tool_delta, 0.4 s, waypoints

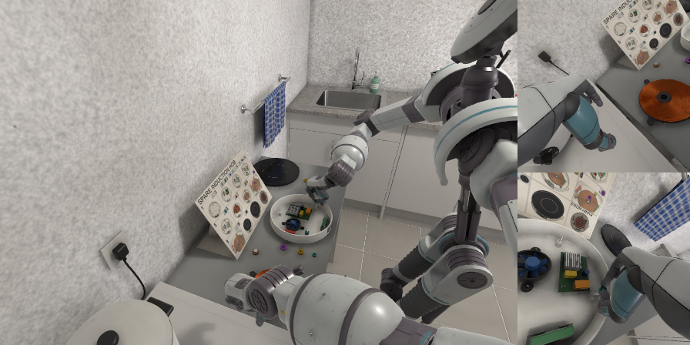R 234 852 1014, 11 99 10, -57 -2 82, 2, tips 24 40 134, 27 70 136, 8 55 82. L -66 747 433, -1 100 0, 77 1 -63, 50, tips 21 -10 153, 21 -106 155, 8 -54 93. Base. Camera 1702, -2 56 83, 100 4 0

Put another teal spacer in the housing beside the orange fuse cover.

R500499505501506500498t500504499i501496498m500500500 L500500500500500500499t500500500i500500500m500500499 B500500500
